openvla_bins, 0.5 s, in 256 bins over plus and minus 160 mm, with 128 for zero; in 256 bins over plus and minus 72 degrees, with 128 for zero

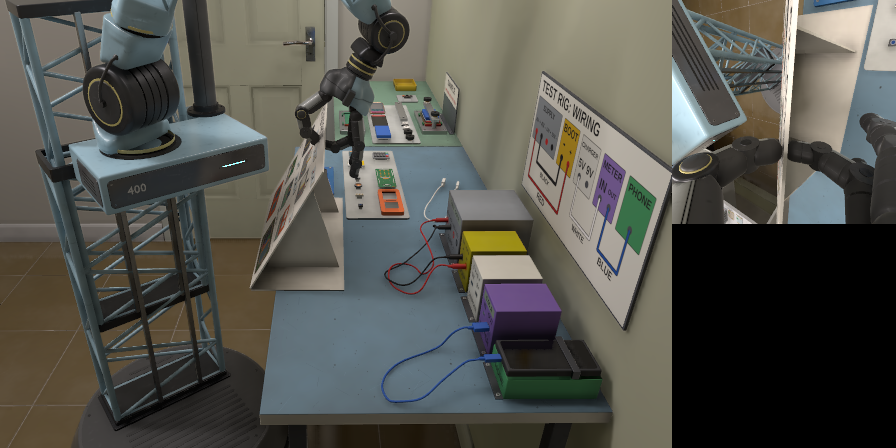R -40 -171 1224, -48 77 43, 88 42 23, 1, tips 0 -14 157, 30 94 176, 0 11 160, -30 95 177. Base. Camera 683, 1 -87 -49

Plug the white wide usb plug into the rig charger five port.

128 128 128 128 128 128 45 128 120 129 128 149 115 128 137 128 128 150 114 128 128 128
